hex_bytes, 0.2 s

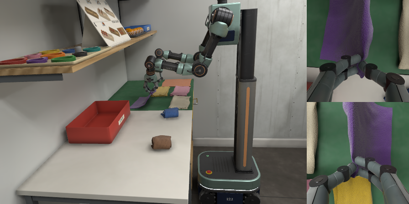R -19 496 1914, -19 92 -34, -98 -14 16, 0, tips 0 -11 142, 12 3 145, -12 6 143. L -56 496 1700, -8 92 37, 98 15 -16, 0, tips 0 9 143, 12 -3 146, -12 -6 143. Base. Camera 630, -2 32 95, 100 7 0

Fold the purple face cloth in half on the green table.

89178469A78089D7D0FFF80080080080080080080080080087A8A768987B8A182AFFF800800800800800800800800800800800800
